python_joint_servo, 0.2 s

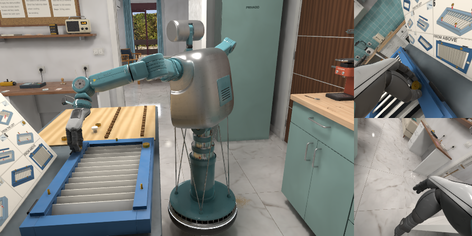R joints 27 111 -79 143 -10 -32 102, 262 -394 795, -8 0 -100, 100 0 -8, 96, tips 15 -12 123, 21 106 124, 4 106 125. L joints 75 123 -85 84 67 -75 94, 107 801 949, 0 0 -100, 55 -84 0, 22, tips 14 -28 125, 21 -65 126, 4 -65 125. Torso joints 247. Base. Camera -653 1304 1340, 51 -79 -33, -84 -54 -2
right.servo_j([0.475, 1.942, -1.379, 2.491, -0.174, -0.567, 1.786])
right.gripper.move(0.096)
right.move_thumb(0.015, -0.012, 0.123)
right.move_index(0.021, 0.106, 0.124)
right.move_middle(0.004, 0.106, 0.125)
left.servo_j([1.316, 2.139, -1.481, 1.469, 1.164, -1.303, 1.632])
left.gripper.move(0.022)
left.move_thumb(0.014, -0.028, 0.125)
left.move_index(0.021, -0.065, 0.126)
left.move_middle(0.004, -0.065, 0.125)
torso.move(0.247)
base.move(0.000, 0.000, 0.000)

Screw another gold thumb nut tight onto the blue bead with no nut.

right.servo_j([0.474, 1.938, -1.380, 2.488, -0.175, -0.567, 1.787])
left.servo_j([1.373, 2.201, -1.522, 1.521, 1.144, -1.175, 1.448])
left.gripper.move(0.020)
left.move_thumb(0.015, -0.028, 0.124)
left.move_index(0.021, -0.064, 0.126)
left.move_middle(0.004, -0.061, 0.125)
torso.move(0.248)
